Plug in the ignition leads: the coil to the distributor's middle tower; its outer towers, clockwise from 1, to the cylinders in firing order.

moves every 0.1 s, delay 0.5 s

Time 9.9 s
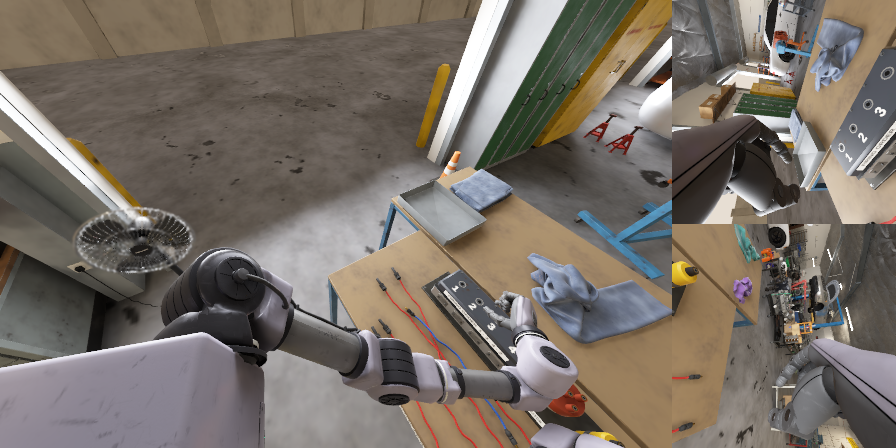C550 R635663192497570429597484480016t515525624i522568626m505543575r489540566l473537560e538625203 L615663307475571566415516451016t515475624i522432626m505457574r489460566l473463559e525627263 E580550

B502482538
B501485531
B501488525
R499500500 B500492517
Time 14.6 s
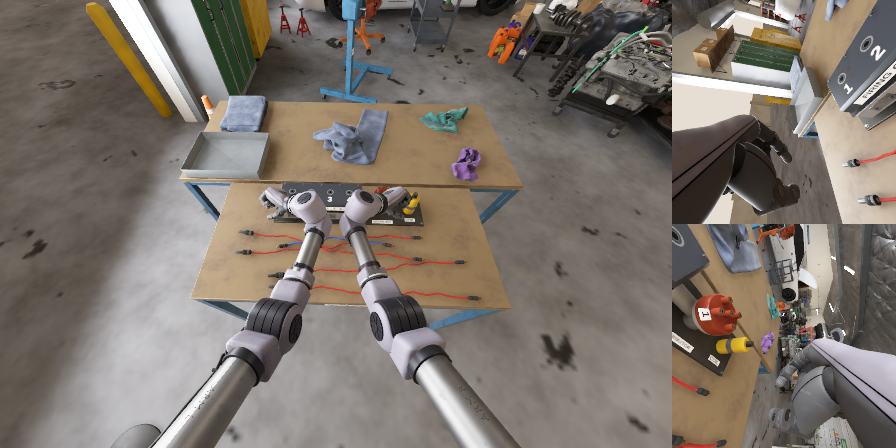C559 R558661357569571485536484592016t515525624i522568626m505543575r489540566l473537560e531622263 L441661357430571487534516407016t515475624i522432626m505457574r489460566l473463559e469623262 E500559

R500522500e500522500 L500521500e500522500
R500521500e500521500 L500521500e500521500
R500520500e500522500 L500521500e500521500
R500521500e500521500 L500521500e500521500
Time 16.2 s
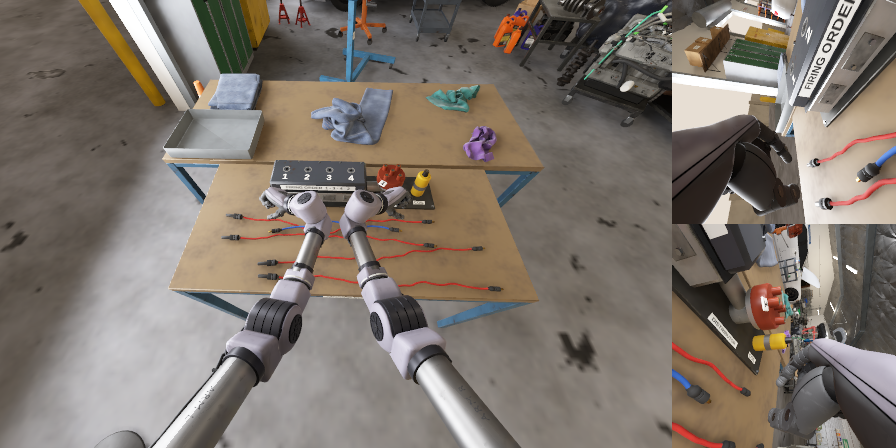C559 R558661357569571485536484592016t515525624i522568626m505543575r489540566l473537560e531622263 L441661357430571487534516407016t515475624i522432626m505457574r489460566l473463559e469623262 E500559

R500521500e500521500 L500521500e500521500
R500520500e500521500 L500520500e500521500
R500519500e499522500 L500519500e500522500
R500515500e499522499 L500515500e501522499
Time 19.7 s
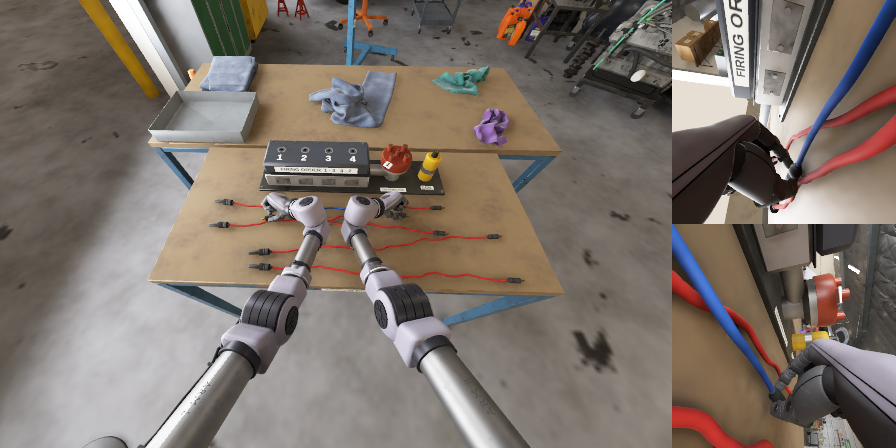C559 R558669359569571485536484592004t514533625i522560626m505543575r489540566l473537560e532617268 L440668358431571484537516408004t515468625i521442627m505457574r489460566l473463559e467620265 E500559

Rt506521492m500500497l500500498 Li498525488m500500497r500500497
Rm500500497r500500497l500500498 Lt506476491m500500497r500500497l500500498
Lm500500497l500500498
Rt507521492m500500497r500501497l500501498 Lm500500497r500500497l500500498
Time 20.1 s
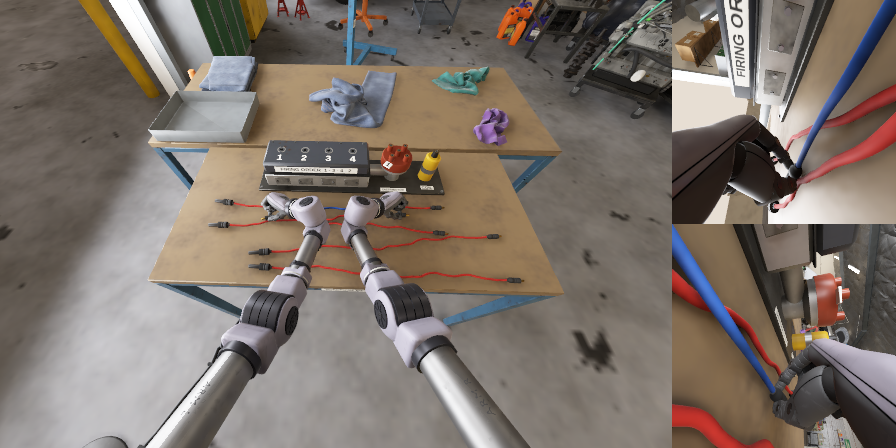C559 R558669359569571485536484592000t512536624i521559625m505544571r489540563l473537557e532617268 L440668358431571485537516408000t513466625i521445626m505456572r489460564l473462558e467620265 E500559

R500499500500500501500 L500499501
R499495502502500503500m500500497r500501498l500501498 L503494504501500497500m500500497r500499497l500499498
R499490503504500507500 L505489508503500493500
R498486505507500511500m500501498r500501498l500501499 L507485512504501489500
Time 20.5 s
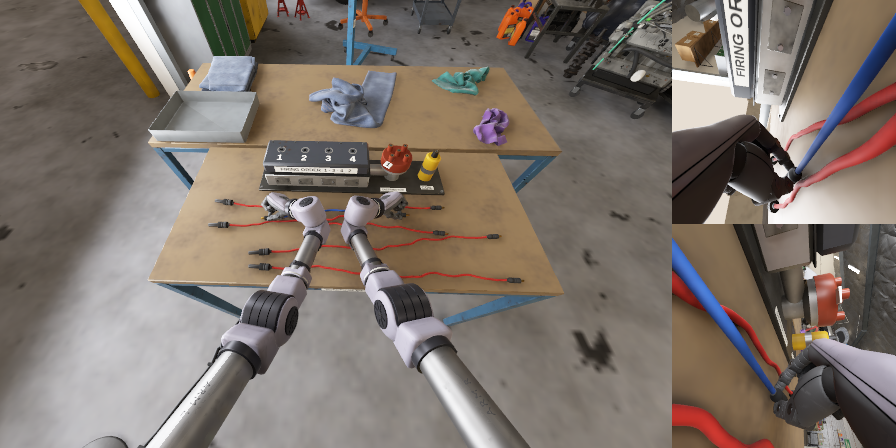C559 R558669359569571485536484592000t512536624i521559625m505544568r489540560l473538554e532617268 L440669358431571485537516408000t510464624i521446626m505456568r489460561l473462555e467620265 E500559

R497483506509499514500 L508485512505502486500m500499498r500499499l500499498
R496481507510499516500 L509485512506502484500
R496480508510498517500m500501499r500501500l500501499 L509485510506502483500
R495480508509498517500 L510484510505503483500r500499499l500499499
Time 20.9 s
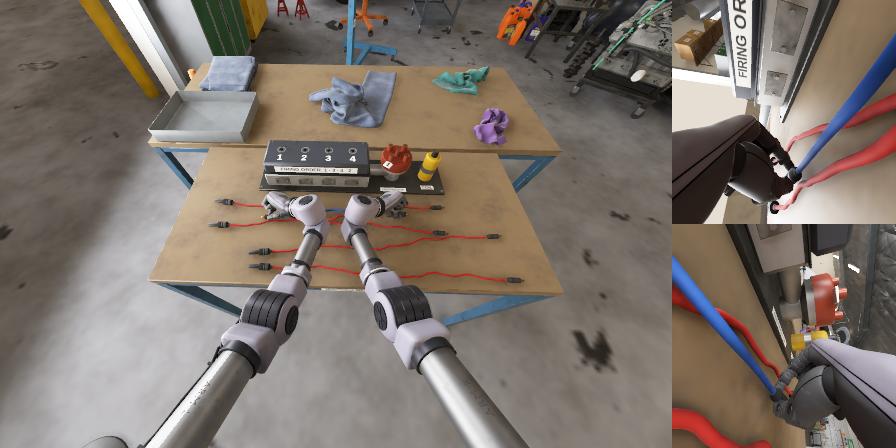C559 R557668360566574487537483591001t513536624i521559625m505544564r488541557l473539552e532619266 L441666359434574486537516409000t510464624i521446626m505456565r488459558l473462553e467619266 E500559

R495480508509497517500 L511484509504504483500
R494480507508497518500 L513483508504504482500
R494481506507496519500 L514483507504505482500
R493481506506496519500 L516483506503505482500
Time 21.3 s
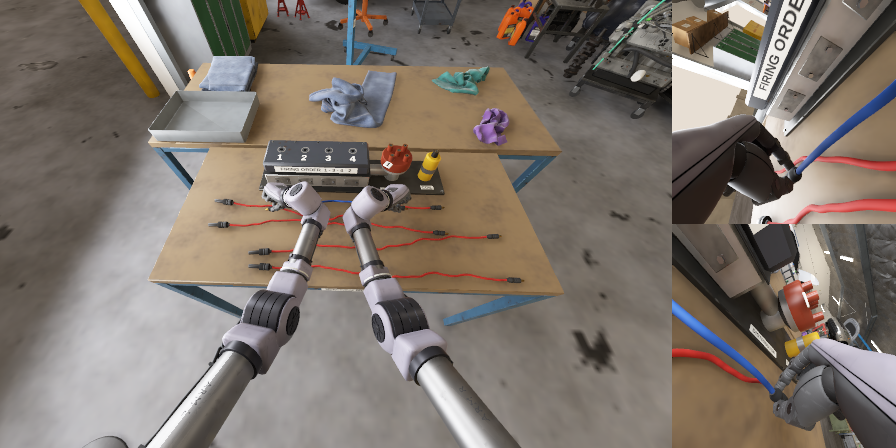C559 R555661363547588499539479590001t513536624i521559625m505545563r488542556l472540551e532624261 L445661364452587494538514409000t510464624i521446626m505455563r488458557l472461551e468620265 E500559

R492481506506496519500t507522492 L517481505501505481500
R491481506504495519500 L518480504500505481500
R491481506503495519500 L519479504499506482500
R491481505501495519500 L520480503498506482500
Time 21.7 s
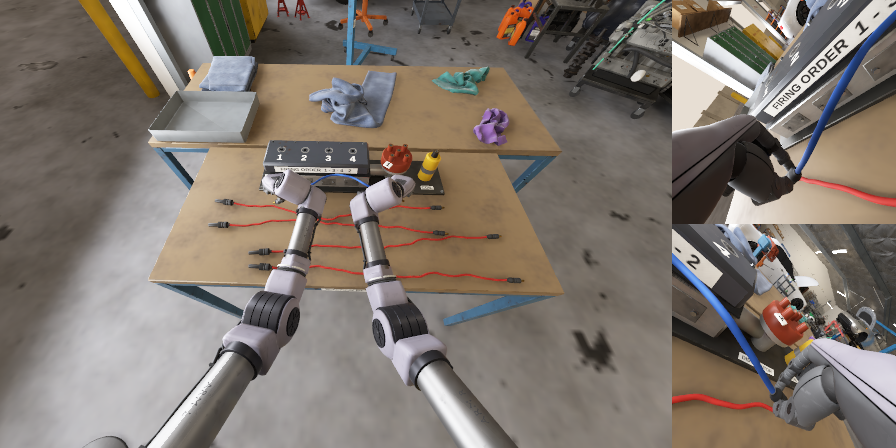C559 R552653367523597512541479589002t513536624i521559625m505545563r488543556l472540551e533626260 L452654368475597501536510407000t510464624i521446626m505455563r488457556l472460551e468620265 E500559

R490481505499495519500 L521478504497506481500
R489481504498495519500 L522478504495505481500
R489480504497496519500 L522477504494505481500
R488481504495496519500 L522478503493505481500
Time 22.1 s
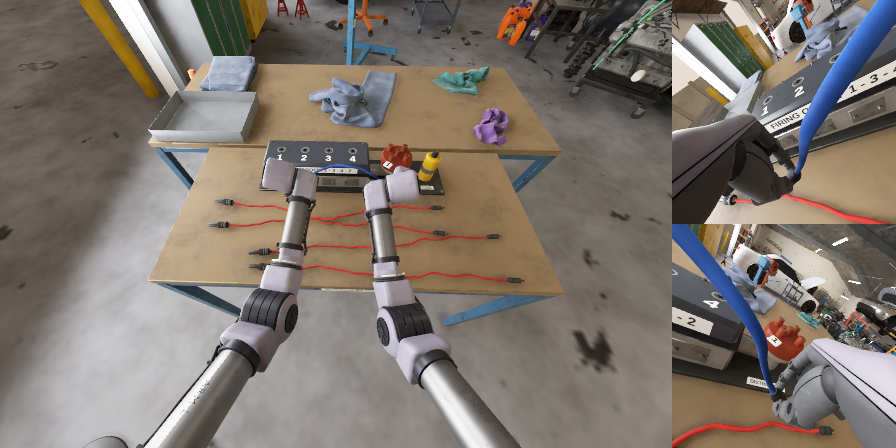C559 R547645370494598519540485590002t513535624i521559625m505545563r488543556l472540551e536626261 L460646370502600503530502405000t510464624i521446626m505455563r488457556l472460551e467618267 E500559

R488480504494497519500t508522491i498477489 L522478503493505481500
R488480503494498519500 L522479505492504482500
R488480503494498519500 L522480505491504482500
R488481503493498518500 L522481505491503483500
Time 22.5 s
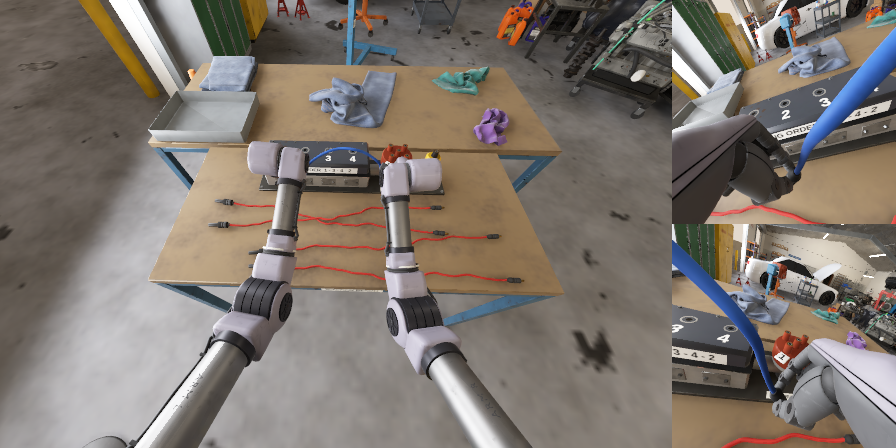C559 R541637371467593515536497593002t513535624i521559625m505545563r488543556l472540551e541623265 L471637371529596495521489403000t510464624i521446626m505455563r488457556l472460551e464612272 E500559

R488481503493499517500 L521481506492502483500
R487482503494499514500 L521483507493502486500
R488485503495500510500 L519486506495501490500
R492491502497500505500 L512492503497500495500
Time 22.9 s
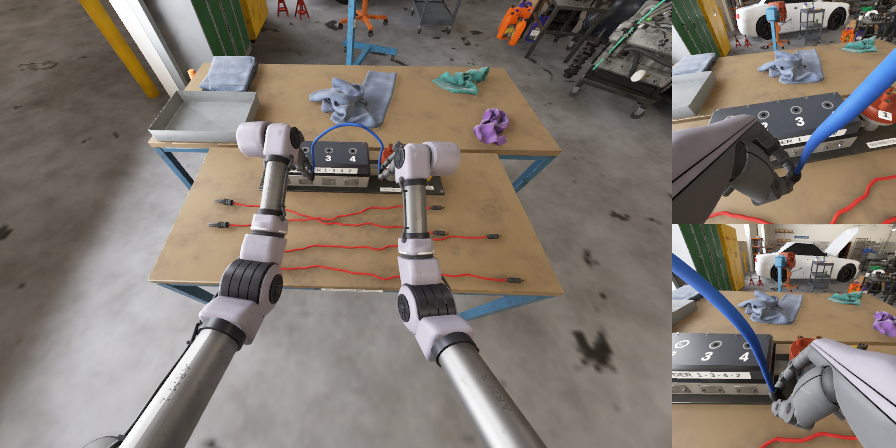C559 R535628372442581506531515594002t515535624i521559625m505545563r488543556l472540551e546617271 L481628372552583482510473404000t510464624i521446626m505455563r488457556l472460551e460601278 E500559

R497497500499500502500 L505497501499500498500
hold
hold
hold
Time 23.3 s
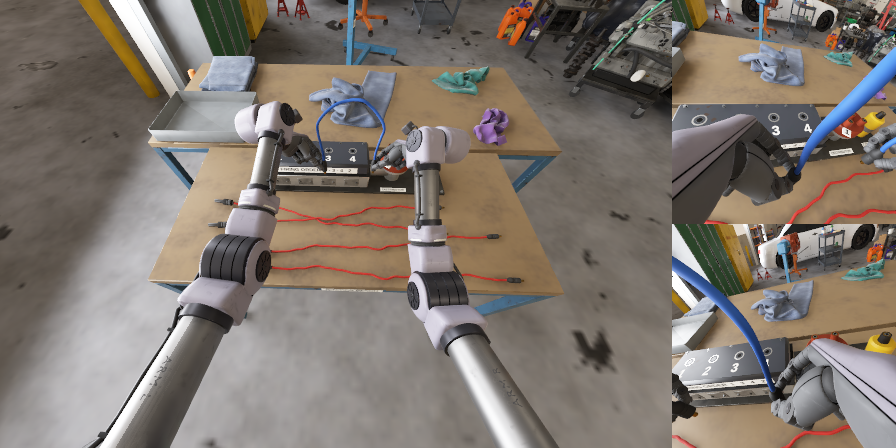C559 R529620373427568499525529592002t515535624i521559625m505545563r488543556l472540551e549611275 L490620374567569473501463407000t510464624i521446626m505455563r488457556l472460551e458587283 E500559

hold
hold
Rt505522491
B501499500
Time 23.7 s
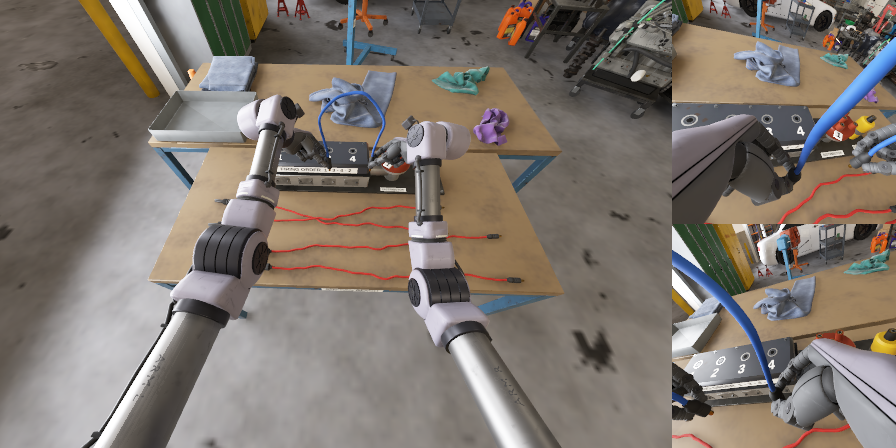C559 R528619373426567498525530592002t515535624i521559625m505545563r488543556l472540551e549610275 L492619375568568472500462408000t510464624i521446626m505455563r488457556l472460551e458585284 E500559

Lt509477491 B504493499
B511483499
B518472498
B525462497
B529454496
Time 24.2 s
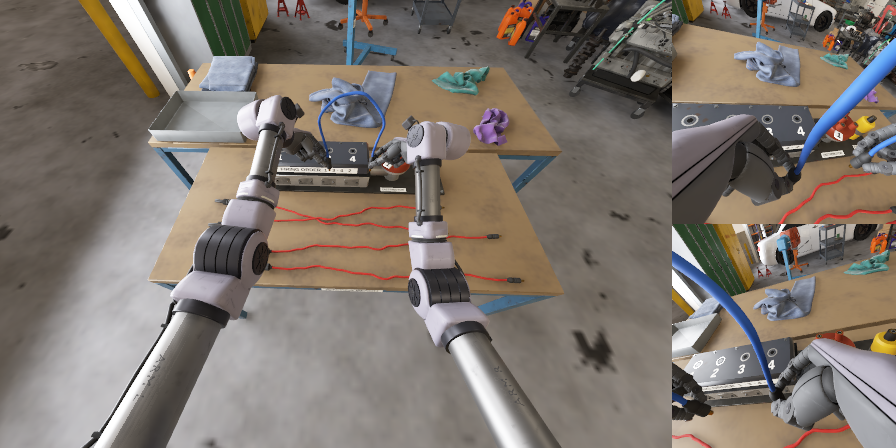C559 R529620373426567498525530592002t515535624i521559625m505545563r488543556l472540551e549610275 L492619375568568472500462408000t510464624i521446626m505455563r488457556l472460551e458585284 E500559

B533447496
B534445496
B535444496
B535445496
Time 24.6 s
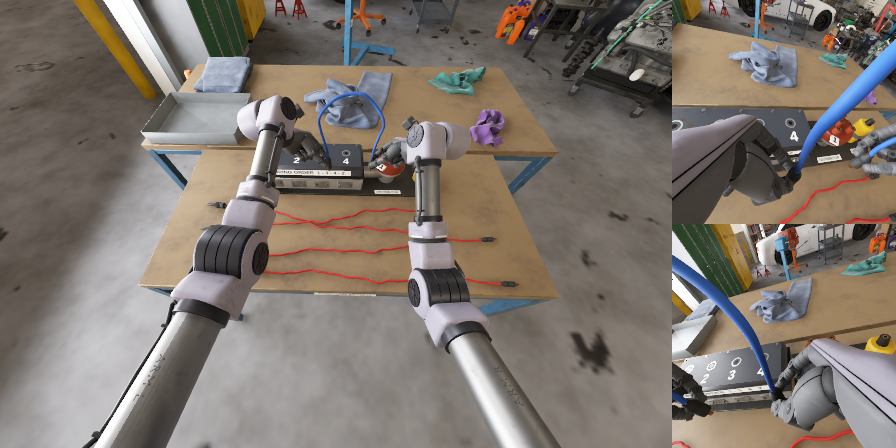C559 R529620373426567498525530592002t515535624i521559625m505545563r488543556l472540551e549610275 L492619375568568472500462408000t510464624i521446626m505455563r488457556l472460551e458585284 E500559

B532450496
B529455496
B523463497
B517472498
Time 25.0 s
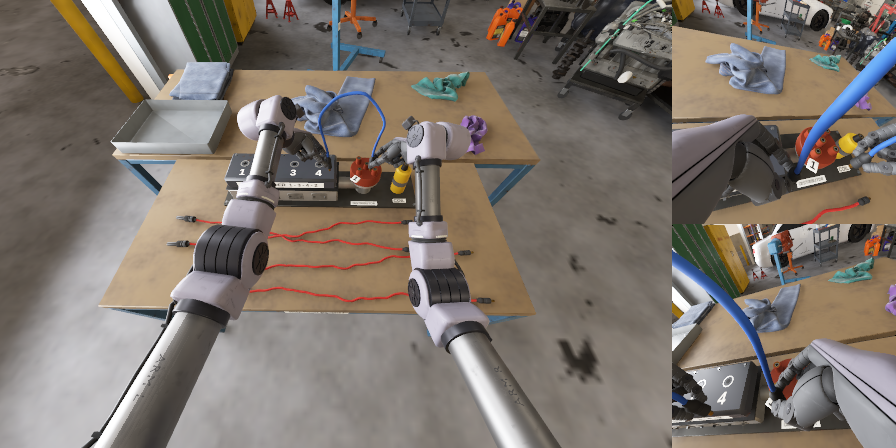C559 R529620373426567498525530592002t515535624i521559625m505545563r488543556l472540551e549610275 L492619375568568472500462408000t510464624i521446626m505455563r488457556l472460551e458585284 E500559

B511482499
hold
hold
hold
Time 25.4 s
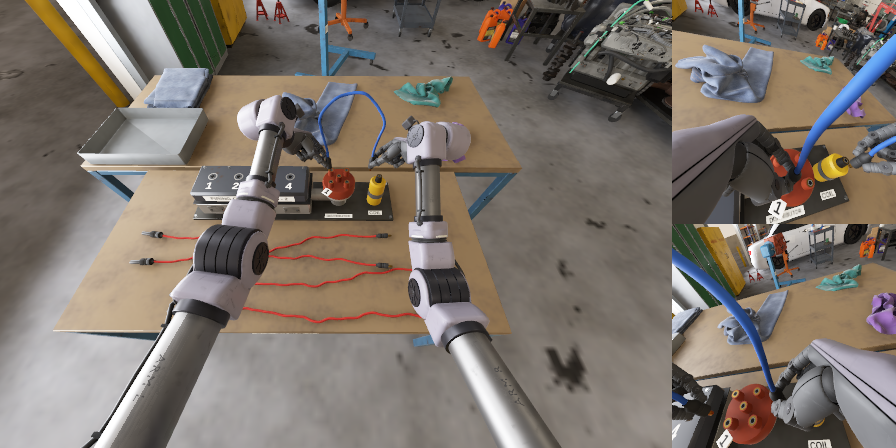C559 R529619373426567498525530592002t515535624i521559625m505545563r488543556l472540551e549610275 L492619375568568472500462408000t510464624i521446626m505455563r488457556l472460551e457585283 E500559

hold
hold
hold
hold
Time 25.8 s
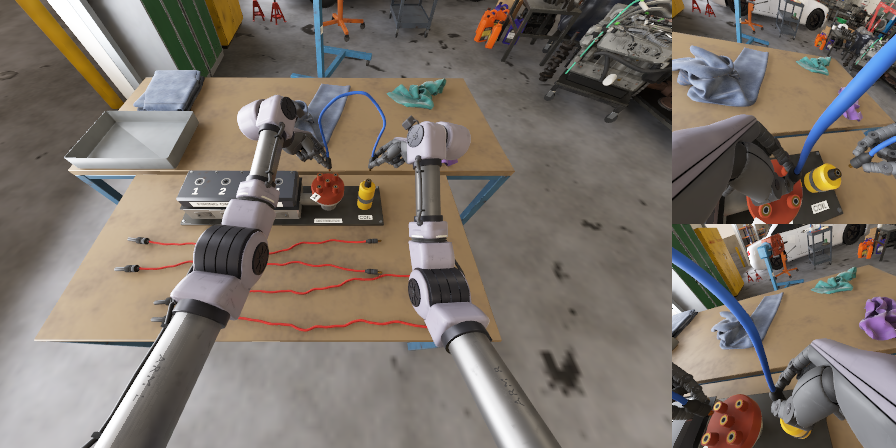C559 R529619373426567498525530592002t515535624i521559625m505545563r488543556l472540551e549610275 L492619375568568472500462408000t510464624i521446626m505455563r488457556l472460551e458585284 E500559

hold
hold
hold
R502509498505500499500 L500509499504500504500
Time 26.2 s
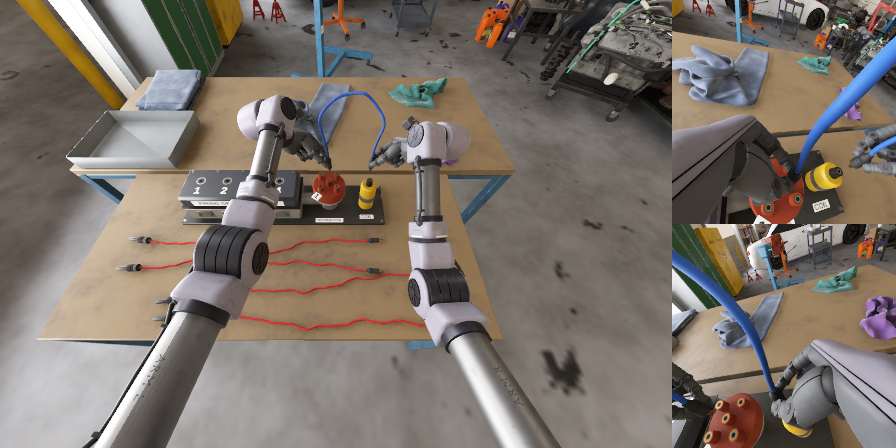C559 R529620373426567498525530592002t515535624i521559625m505545563r488543556l472540551e549610275 L492619375568568472500462408000t510464624i521446626m505455563r488457556l472460551e458585284 E500559

R503518496509500498500 L500517498507500507500
R503524494508500498500 L501523495506500506500
R501520497504500499500 L501519497503500504500
R500511501 L500511501
R500504501501500500500
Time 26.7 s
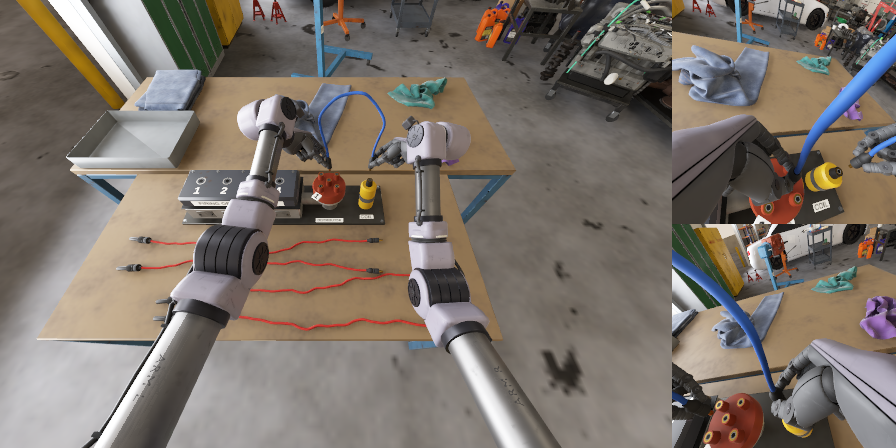C559 R529620373426568500525527593002t515535624i521559625m505545563r488543556l472540551e549612274 L491620375567570474501464407000t510464624i521446626m505455563r488457556l472460551e458587283 E500559

hold
hold
hold
R500499501t505521492
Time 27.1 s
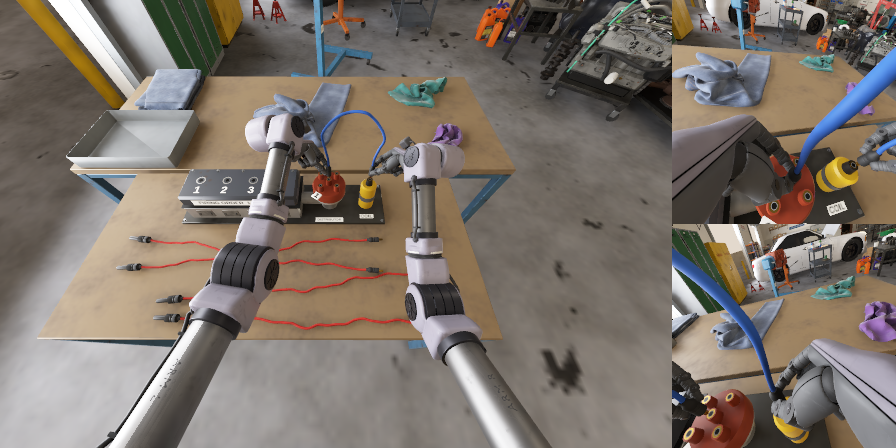C559 R530628372428569505525520595002t515535624i521559625m505545563r488543556l472540551e549619270 L491628374562575478503469405000t510464624i521446626m505455563r488457556l472460551e461595280 E500559

hold
hold
hold
hold
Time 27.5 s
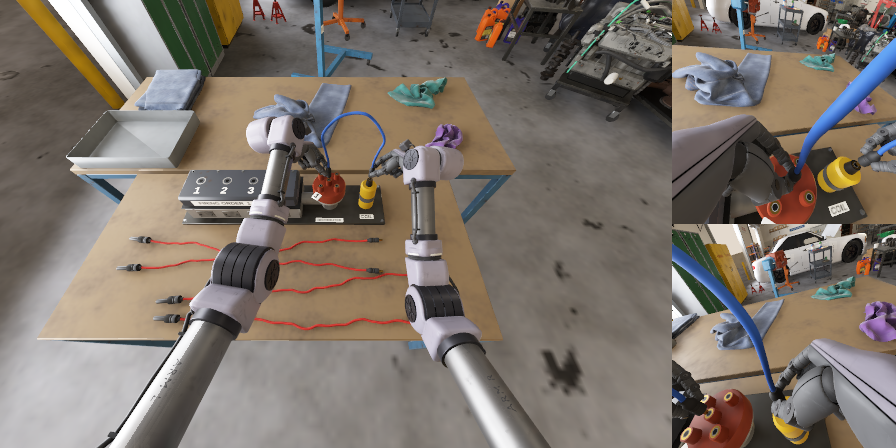C559 R530629372428569505525519595002t515535624i521559625m505545563r488543556l472540551e549619269 L491628374562575477503469405000t510464624i521446626m505455563r488457556l472460551e461595280 E500559

hold
R500501500499500499500 L500501500
R499502500 L500502500
L500503500
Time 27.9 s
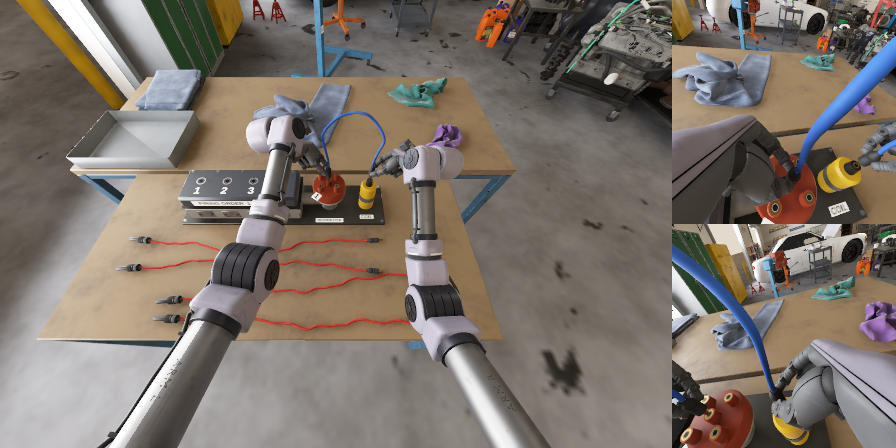C559 R530628372428569505525519595002t514535624i521559625m505545563r488543556l472540551e549619269 L491628374562575477503469405000t510464624i521446626m505455563r488457556l472460551e461595280 E500559

R500502500 L500502500
R500504500 L500503500
R500505500 L500505500
R500506500 L500506500
R500505500 L500506499
R500504499
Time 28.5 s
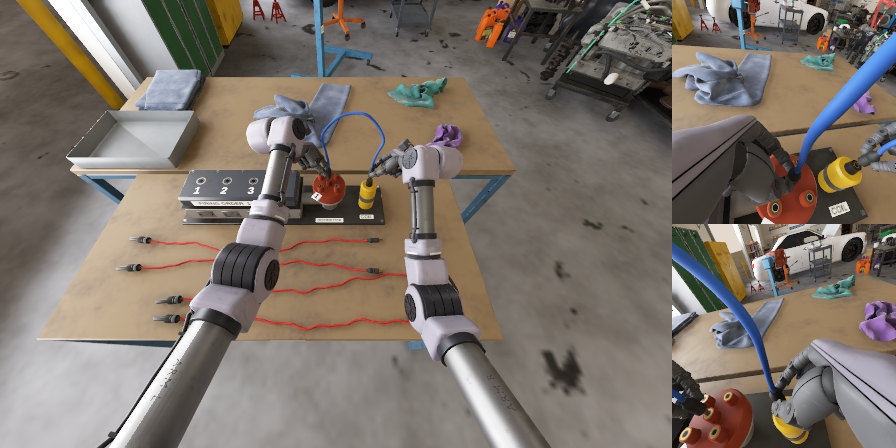C559 R529629372428569505525520595002t514535624i521559625m505545563r488543556l472540551e549619270 L491629374562575477503469405000t510464624i521446626m505455563r488457556l472460551e461596280 E500559

R500503499 L500504499500500500500
hold
hold
R500501499 L501503498
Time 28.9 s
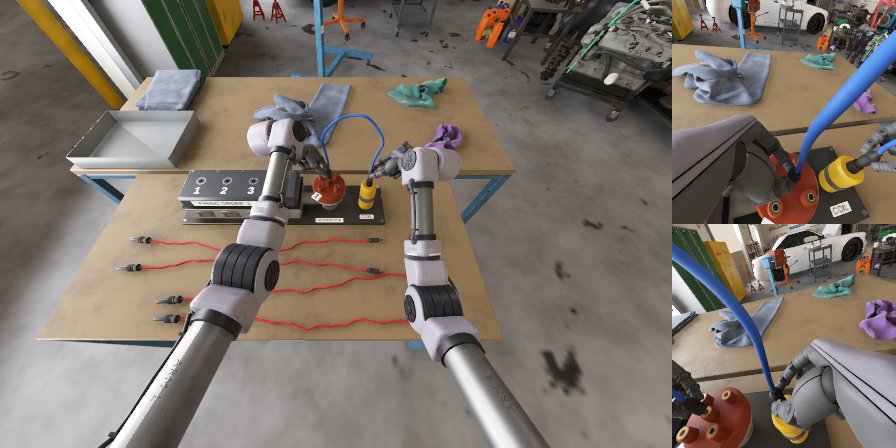C559 R530631372428569505525520595002t515535624i521558625m505545563r488543556l472540551e549620269 L491631374562575478503469405000t510465624i521446626m505455563r488457556l472460551e460596280 E500559

hold
hold
hold
hold
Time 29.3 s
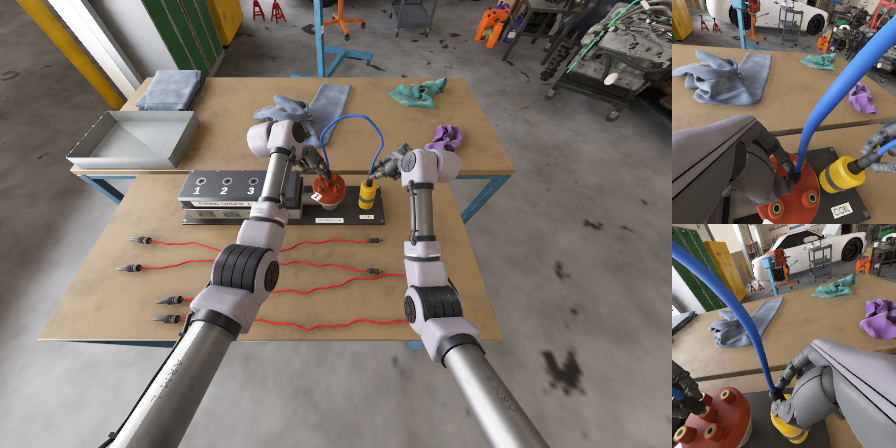C559 R530632372428569505526520595002t515535624i521558625m505545563r488543556l472540551e549620269 L491631374562575478503469405000t511465624i521446626m505455563r488457556l472460551e460596280 E500559

R499503499t505525490i498473486 L502505498t509472488i498528485
R499505500t506532485i497467480 L502507498t510465483i497534479
R499506499t507533484i498466479 L502509497t510464482i497535478
R500507497t507534484 L502510496
R500507497 L501508497t512465482
R499507497 L501509496i497534478
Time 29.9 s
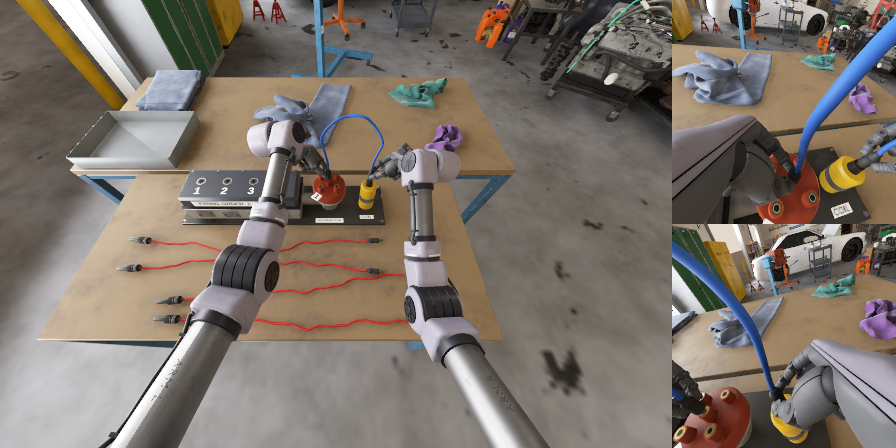C559 R530632372428569505526520595002t515535624i521558625m505545563r488543556l472540551e549620269 L491631374562575478503470405000t511465624i521446626m505455563r488457556l472460551e460597280 E500559

hold
Lt510465483
hold
hold
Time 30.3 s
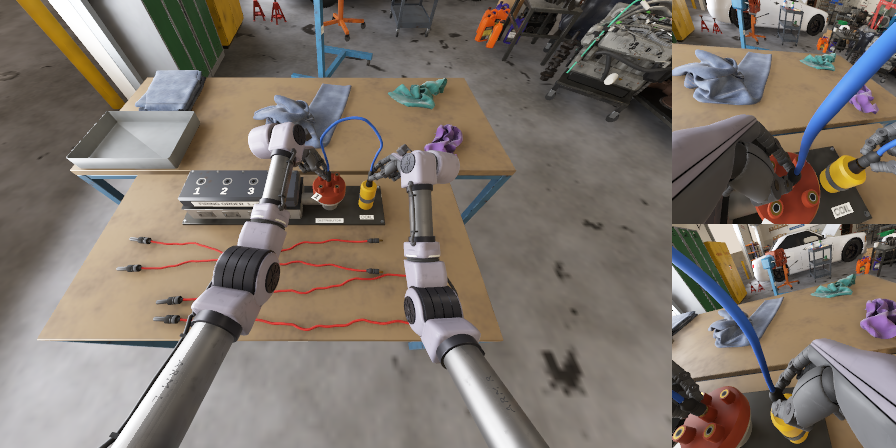C559 R529633372428569505526520595002t514535624i521557625m505545563r488543556l472540551e549621268 L491632374562575478503470405000t509464624i521447626m505455563r488457556l472460551e460598279 E500559

hold
hold
hold
hold
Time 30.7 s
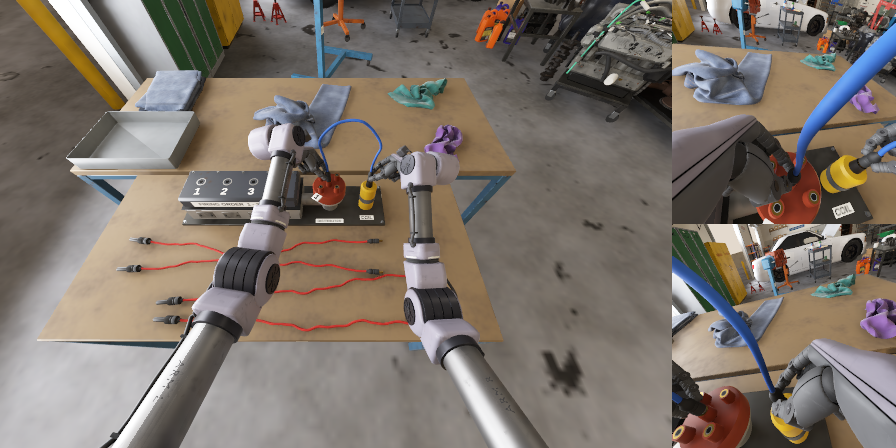C559 R529633372428569505526519595002t514534624i521557625m505545563r488543556l472540551e549621268 L491633374562575478503470405000t507461622i521449625m505455563r488457556l472460551e460598279 E500559

hold
R500506497 L502508498
R500507497 L503508499
L503509499
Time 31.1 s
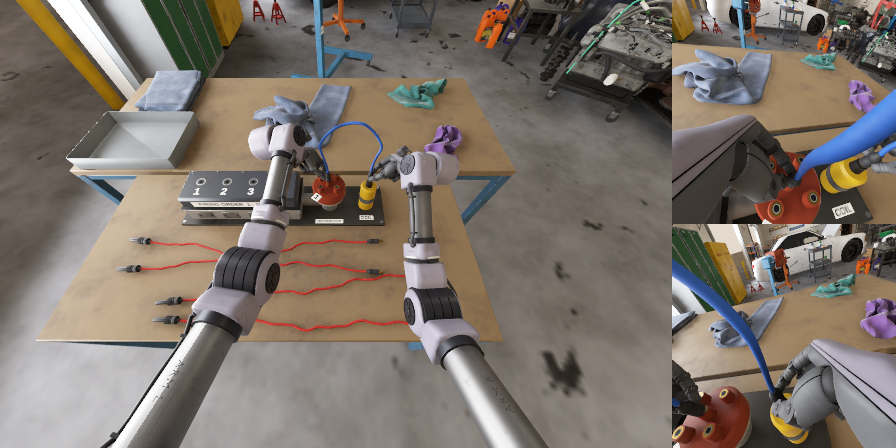C559 R529633372428569505526520595002t514534624i521557625m505545563r488543556l472540551e549621268 L491633374562575478503470405000t505458621i521451624m505455563r488457556l472460551e460598279 E500559

R500507497
Lt508484491i498527482
Li498524484
Li498524484
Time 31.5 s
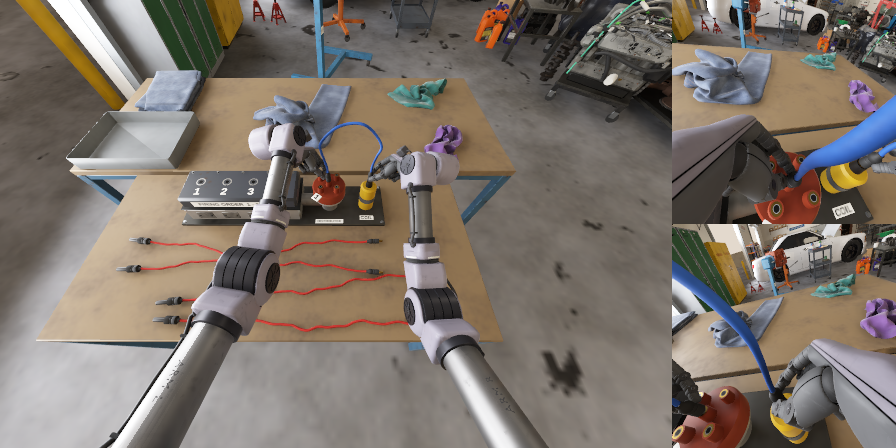C559 R529633372428569505526519595002t514534624i521557625m505545563r488543556l472540551e549621268 L491633375562575478503469405000t505458622i520452624m505455563r488457556l472460551e460596280 E500559

hold
hold
hold
L499505494t507489494i499520487m500500498r500499499l500499499
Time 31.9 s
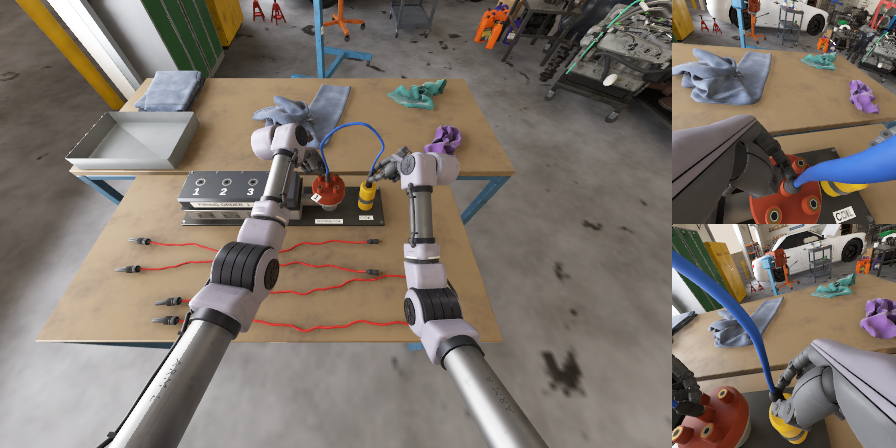C559 R530633372428569505525520595002t515534624i521557625m505545563r488543556l472540551e549621268 L492634375562575478503470405000t511445617i520458621m505455563r488457556l472460551e460595280 E500559

L495501497t505496499i499513492m500499498r500499498l500499498
L491497501500500500500t504504503i500505496m500499498r500499498
L487495502t503511506i500497501m500499498r500499498l500499498
L487495502t503511505i501494502m500501501r500500501l500500501
L493497501t503510504m500502504r500501503l500501503
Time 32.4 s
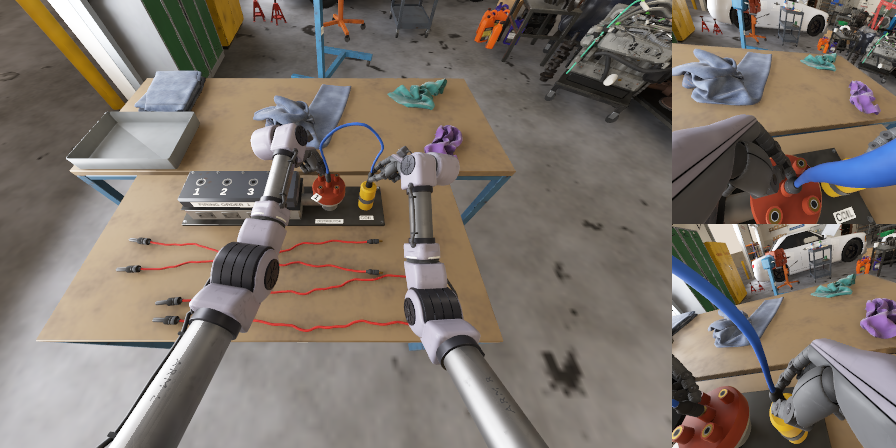C559 R530633372428569505525520595002t515534624i521557625m505545563r488543556l472540551e549621268 L492634376562575479503470405000t511445617i520458622m505455563r488457556l472460550e460595280 E500559

Li500496502m500502505r500502504l501502505
Lt502509503m500501505r500502504
Li500496502r500501503l500501503
hold
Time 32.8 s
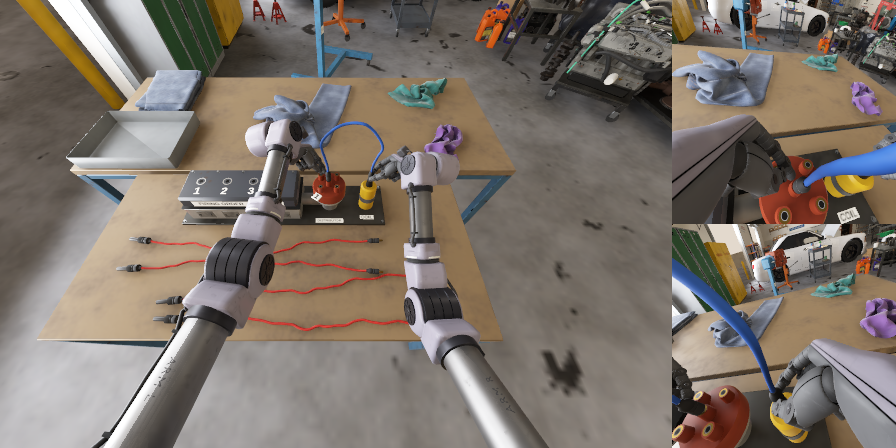C559 R530633372428569505526519595002t514535624i521557625m505545563r488543556l472540551e549621268 L488632377563575479503470405000t510450621i520456622m505454560r488456554l472459548e458592282 E500559

Lt501509502m500500501r500500501
L500501498r500500501
L500502497
Li501495503
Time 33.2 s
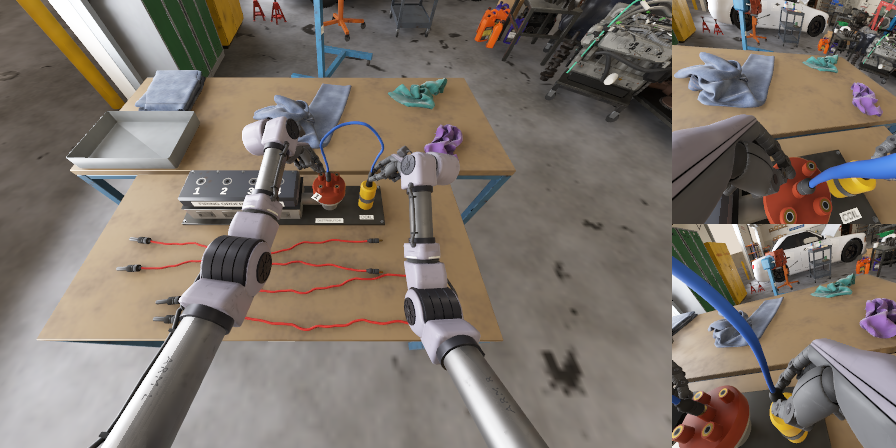C559 R530633372428569505526519595002t514535624i521557625m505545563r488543556l472540551e549621268 L487631377563575479503470405000t510451620i520456622m505456567r488458559l473461554e458592282 E500559

Lt500509503
hold
Lt500508502i500495502
Lt501508502i501493502m500500501r500501501l500501501
Rt507535483i497468481 Lt501511502i501488503m500501503r500501503l500501503
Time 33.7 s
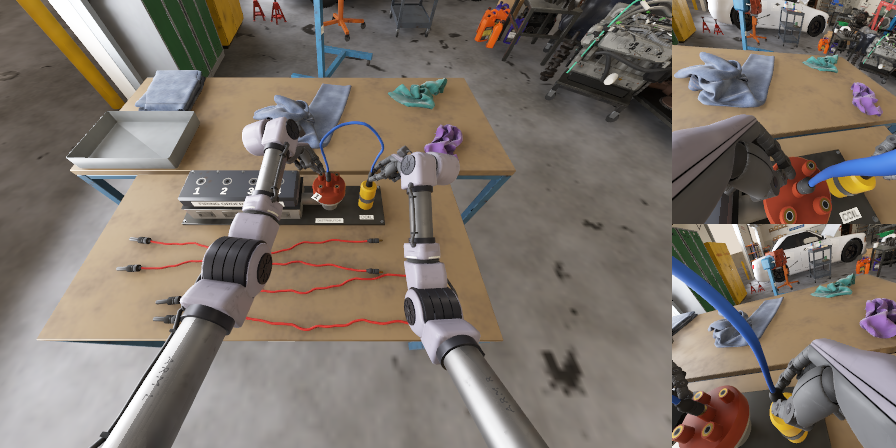C559 R530633372428569505526519595002t514535624i521557625m505545563r488543556l472540551e549621268 L487632377562575479503470405000t510452620i520456622m505456567r488458560l473461554e458593281 E500559

Lt501515502i502481502m500500505r500501505l500501504
Lt502514501i502479501m500500506r500501505l500501504
Li501486499m500500504
Lt502504500i501494499r500500501
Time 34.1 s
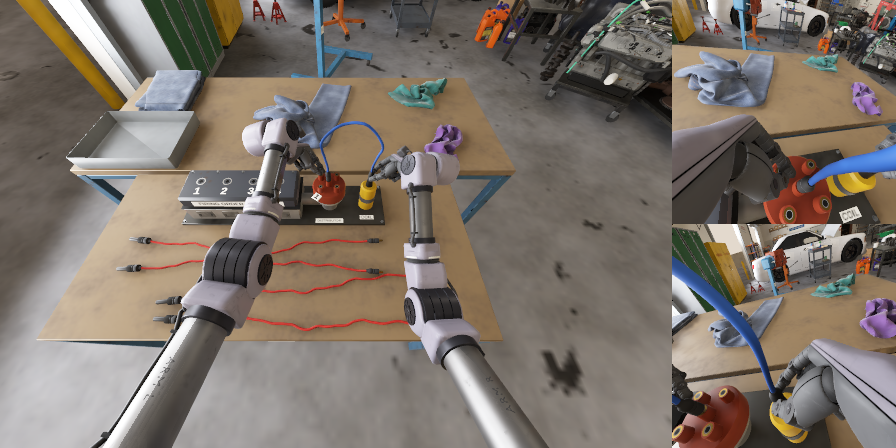C559 R530633372428569505526519595002t514535624i521557625m505545563r488543556l472540551e549621268 L487632377563575479503470405000t509459622i520452625m505456568r488458560l473461554e458593281 E500559

hold
Lt502500501
Li500501500
hold
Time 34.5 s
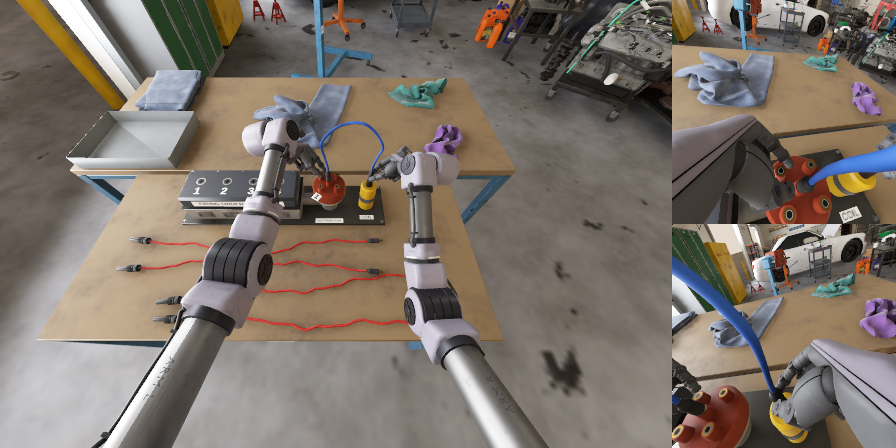C559 R530633372428569505526519595002t514535624i521557625m505545563r488543556l472540551e549621268 L487632377563575479503470405014t511474624i522434627m505456573r489460566l473462559e458593281 E500559

Lt501499500
hold
Lt501499500i500501499
hold
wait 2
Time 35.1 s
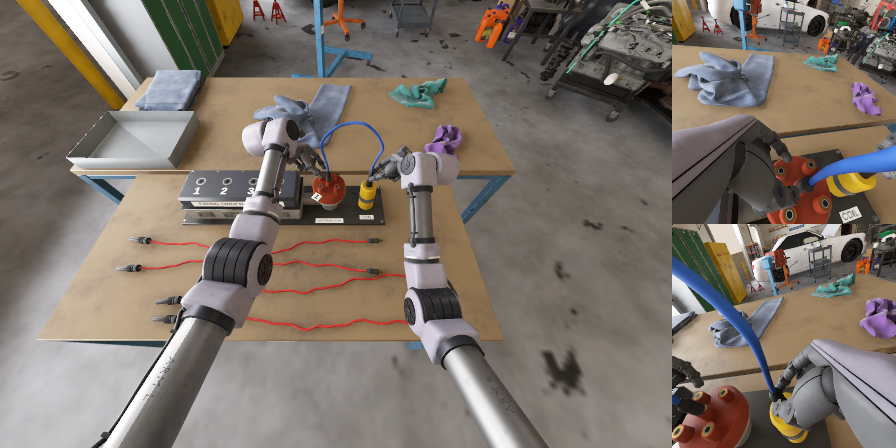C559 R530633372428569505526519595002t514535624i521557625m505545563r488543556l472540551e549621268 L487632377563575479503470405016t515475624i522432625m505457574r489460566l473463559e458593281 E500559

L500500498501500499500
L501500497503500498500
L502500495505500497500
L502500494505500496500
L502500493505500496500
L502500494505500496500
L504500494505500496500
L505501494505500497500
